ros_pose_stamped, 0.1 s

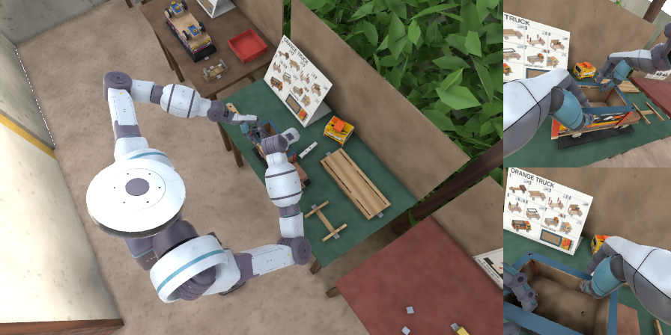R 652 173 173, 1 27 -96, 100 -1 1, 3, tips 22 42 152, 24 75 155, 9 56 78. L 551 266 172, 0 -75 -66, -100 2 -2, 3, tips 21 -41 153, 24 -74 154, 9 -55 79. Base. Camera 197 -449 1574, 16 39 -91, 84 -54 -9
right_pose: {position: {x: 0.6524, y: 0.1733, z: 0.1725}, orientation: {x: -0.705, y: -0.696, z: -0.099, w: 0.091}}
right_gripper: {position: 0.0026}
right_thumb: {thumb_x: 0.0215, thumb_y: 0.0424, thumb_z: 0.1525}
right_index: {index_x: 0.0237, index_y: 0.0750, index_z: 0.1551}
right_middle: {middle_x: 0.0091, middle_y: 0.0558, middle_z: 0.0782}
left_pose: {position: {x: 0.5508, y: 0.2656, z: 0.1718}, orientation: {x: 0.637, y: -0.652, z: 0.294, w: 0.288}}
left_gripper: {position: 0.0033}
left_thumb: {thumb_x: 0.0214, thumb_y: -0.0408, thumb_z: 0.1526}
left_index: {index_x: 0.0240, index_y: -0.0735, index_z: 0.1543}
left_middle: {middle_x: 0.0086, middle_y: -0.0554, middle_z: 0.0785}
base: {forward: 0.0000, left: 0.0000, turn_left: 0.000}

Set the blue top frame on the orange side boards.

right_pose: {position: {x: 0.6515, y: 0.1726, z: 0.1705}, orientation: {x: -0.702, y: -0.699, z: -0.099, w: 0.091}}
right_gripper: {position: 0.0005}
right_thumb: {thumb_x: 0.0233, thumb_y: 0.0569, thumb_z: 0.1481}
right_index: {index_x: 0.0267, index_y: 0.0583, index_z: 0.1492}
right_middle: {middle_x: 0.0091, middle_y: 0.0558, middle_z: 0.0781}
left_pose: {position: {x: 0.5506, y: 0.2628, z: 0.1708}, orientation: {x: 0.638, y: -0.652, z: 0.295, w: 0.285}}
left_gripper: {position: 0.0000}
left_thumb: {thumb_x: 0.0225, thumb_y: -0.0566, thumb_z: 0.1477}
left_index: {index_x: 0.0261, index_y: -0.0597, index_z: 0.1495}
left_middle: {middle_x: 0.0086, middle_y: -0.0555, middle_z: 0.0785}
